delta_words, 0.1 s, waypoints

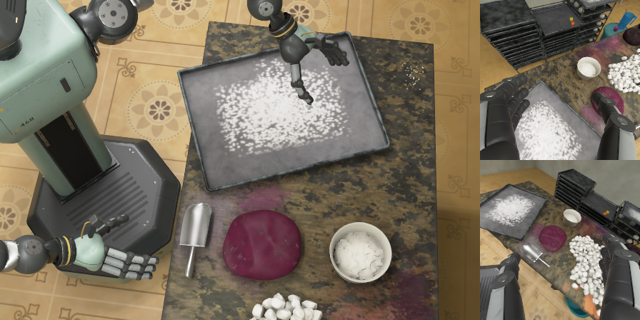R -262 1455 401, 79 56 25, 48 -31 -82, 126, tips 0 -75 145, 23 74 147, 0 74 147, -23 74 147. L 157 1433 785, 58 70 -41, -59 2 -80, 103, tips 0 62 145, 23 -59 147, 0 -59 147, -23 -59 147. Camera 1848, -2 93 38, 100 2 0

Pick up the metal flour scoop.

R right 1 tipaway 0 L right 30 down 29 near 37 tipnear 4 ccw 10 tipleft 5 close 20t500492500i500514500m500514500r500514500
